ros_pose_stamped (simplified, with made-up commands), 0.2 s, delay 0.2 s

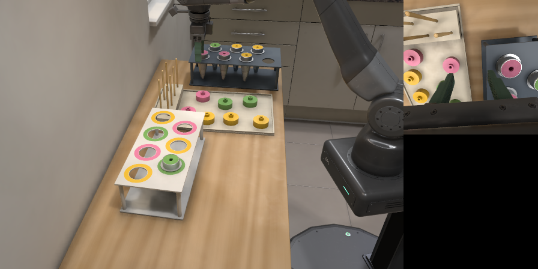R 507 -461 147, 0 0 -100, -29 -96 0, 58. Base. Camera 695 778 737, -12 -79 -60, -99 16 -1
pose: {position: {x: 0.5072, y: -0.4610, z: 0.1473}, orientation: {x: -0.990, y: 0.144, z: 0.000, w: 0.002}}
gripper: {position: 0.0581}
base: {forward: 0.0000, left: 0.0000, turn_left: 0.000}

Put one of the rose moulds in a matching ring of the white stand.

pose: {position: {x: 0.4864, y: -0.5324, z: 0.1476}, orientation: {x: -0.989, y: 0.145, z: 0.000, w: 0.000}}
